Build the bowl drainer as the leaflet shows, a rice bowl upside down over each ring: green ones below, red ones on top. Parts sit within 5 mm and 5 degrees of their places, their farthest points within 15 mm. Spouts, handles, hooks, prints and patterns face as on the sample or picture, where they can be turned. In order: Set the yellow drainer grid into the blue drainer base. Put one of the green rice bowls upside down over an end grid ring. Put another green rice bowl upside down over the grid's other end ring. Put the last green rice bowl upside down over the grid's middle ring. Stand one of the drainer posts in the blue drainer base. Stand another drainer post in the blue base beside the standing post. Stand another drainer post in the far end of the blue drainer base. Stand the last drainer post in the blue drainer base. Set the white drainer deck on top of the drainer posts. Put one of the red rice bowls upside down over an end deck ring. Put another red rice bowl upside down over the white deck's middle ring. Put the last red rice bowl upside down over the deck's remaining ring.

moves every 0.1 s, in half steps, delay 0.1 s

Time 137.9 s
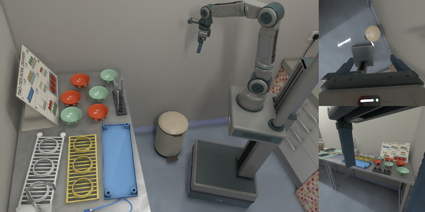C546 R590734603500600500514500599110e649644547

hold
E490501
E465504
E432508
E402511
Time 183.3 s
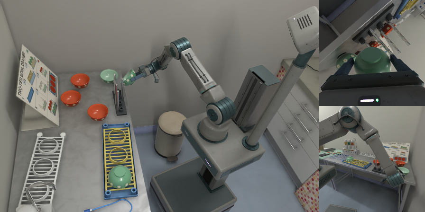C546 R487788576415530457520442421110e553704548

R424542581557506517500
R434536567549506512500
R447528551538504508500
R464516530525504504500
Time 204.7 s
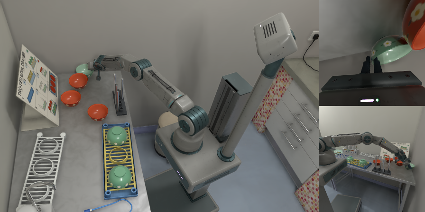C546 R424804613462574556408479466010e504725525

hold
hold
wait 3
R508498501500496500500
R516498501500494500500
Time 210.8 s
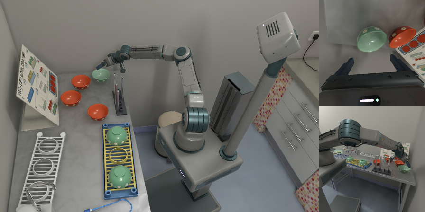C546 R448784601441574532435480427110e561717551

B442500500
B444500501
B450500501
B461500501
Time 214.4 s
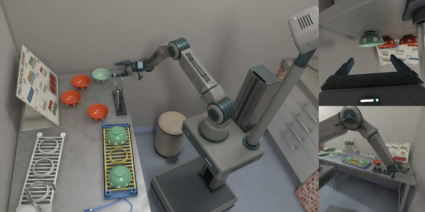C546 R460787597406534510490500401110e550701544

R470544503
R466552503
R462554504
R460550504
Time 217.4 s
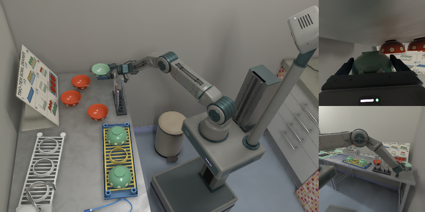C546 R438795599407534510490499401107e540723543

R501414480480500499500
R505408467467500497500
R506404448454500493500
R508406434444502491500
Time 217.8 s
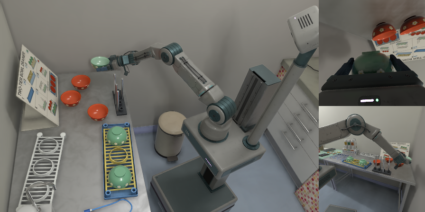C546 R438777593407537503489481403107e541707540

R508416426442504489500
R512426421444506489500
R510438413443508487500
R511446407445510486500
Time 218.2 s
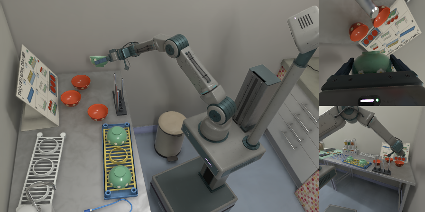C546 R440759577410542490483443420107e545689532

R512458399447512486500e521438456
R511466393447514484500e523442456
R513474389449516484500
R512482385451516484500
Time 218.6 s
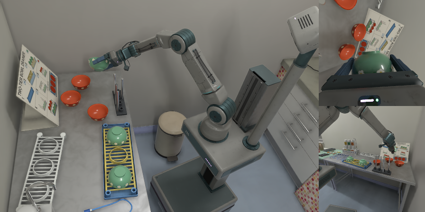C546 R443751555413546480469419450107e549675522

R513490380451518484500
R513498376453520483500
R514504374453520485500
R514508372455520485500
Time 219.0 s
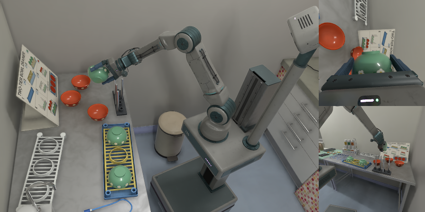C546 R445749529416548476454412487107e552665511

R517514376455522485500
R519518376455524485500
R521522377455524485500
R522526381453524485500
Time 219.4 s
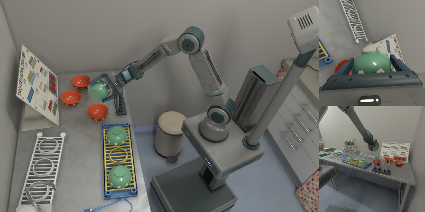C546 R448752505416548474446418520107e555660502

R524530387453526485500
R527536392453528485500
R530542398455530485500
R531548404455530487500
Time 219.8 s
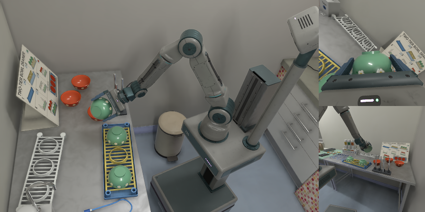C546 R454759480417548473446438557107e553659493

R534554411454532489500
R540560419454534491500e453532471
R543566424454536493500e443544473
R544570432455536495500
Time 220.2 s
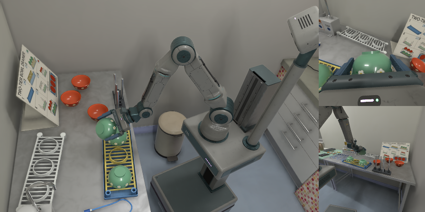C546 R461771460415547477459467585107e545663485

R540562445461530496500
R532548458471522497500
R520530474482514499500
R510516486490508500500
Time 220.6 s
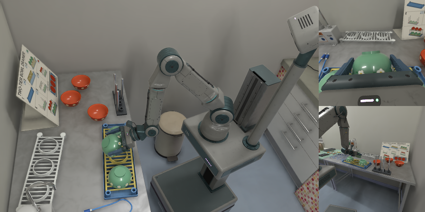C546 R470785447411544484481497598107e533674480

hold
hold
R500500500500500500500
R500500500
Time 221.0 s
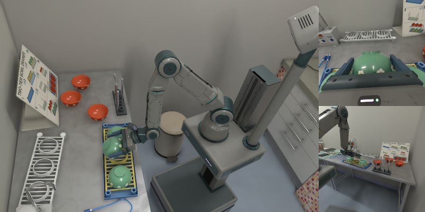C546 R471786446411543485483500599107e531677479

hold
hold
R500510500500500500508
R502524500
R502530498
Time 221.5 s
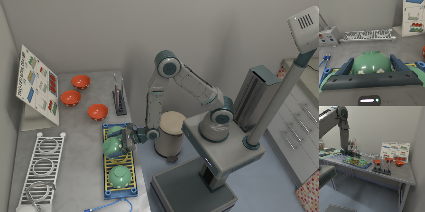C546 R471787446411544485483500599108e530678479

R502530498
R506526499
R511522502
R517518503
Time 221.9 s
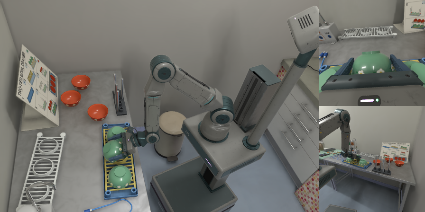C546 R471793446411543485483500599108e526684478

R521518503
R521518503
R519520503
R517522503
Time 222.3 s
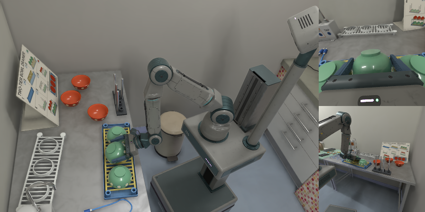C546 R475797446411543485483500599108e523687478

R514522502e487528506
R511520502e489524506
R506514501
hold
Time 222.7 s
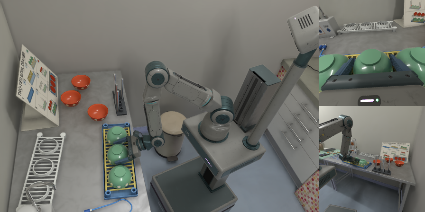C546 R478802447411543485483500599108e521692479

R502502500
hold
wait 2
R500502500502500500510
hold
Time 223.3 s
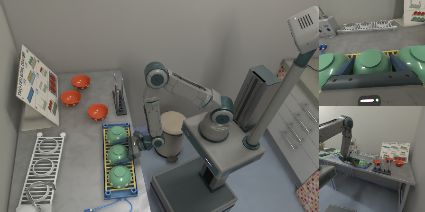C546 R479802447411543485483501599108e520693479

hold
R500498500500500500500
hold
hold
hold
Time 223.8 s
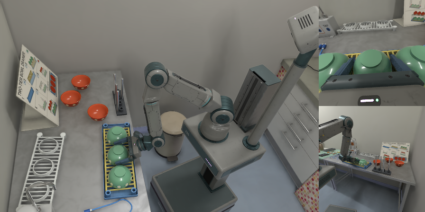C546 R479802447411543485483500599110e520693479

hold
R500488500
R500472500
R500452502
R500440502500500500460
